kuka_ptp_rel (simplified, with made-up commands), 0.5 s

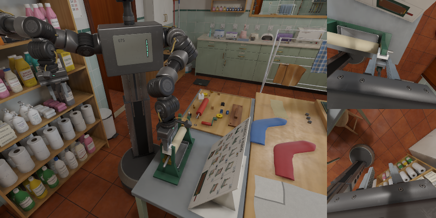R joints 144 62 -128 140 -80 23 -38, 348 -389 1231, 1 0 -100, 34 -94 1, 42. L joints 95 -8 -125 50 -65 26 23, 631 43 1048, 0 0 -100, 77 -63 0, 27. Torso joints 902. Base. Camera 1167 -119 1614, -80 22 -55, 28 96 -3

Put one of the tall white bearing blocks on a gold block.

L: PTP_REL {A1 -3.98, A2 -1.07, A3 -1.55, A4 -3.61, A5 2.18, A6 -1.17, A7 -0.54}
L: GRIP(0.5)
